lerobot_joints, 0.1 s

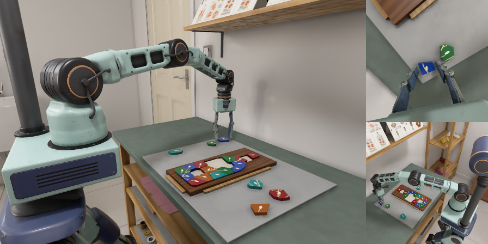R joints -22 75 -7 38 7 67 126, 682 234 46, 0 0 -100, -95 31 0, 57. Torso joints 346. Base. Camera -7 -606 419, 46 84 -27, 87 -49 -3
{"j1.pos": -22.0, "j2.pos": 75.4, "j3.pos": -7.0, "j4.pos": 37.6, "j5.pos": 7.2, "j6.pos": 67.4, "j7.pos": 125.6, "grip.pos": 41, "t1.pos": 346.5, "forward.pos": 0.0, "left.pos": 0.0, "turn_left.pos": 0.0}

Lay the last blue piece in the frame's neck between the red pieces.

{"j1.pos": -22.0, "j2.pos": 76.0, "j3.pos": -7.0, "j4.pos": 37.5, "j5.pos": 7.3, "j6.pos": 66.7, "j7.pos": 125.6, "grip.pos": 41, "t1.pos": 346.5, "forward.pos": -0.1, "left.pos": -0.1, "turn_left.pos": 0.0}
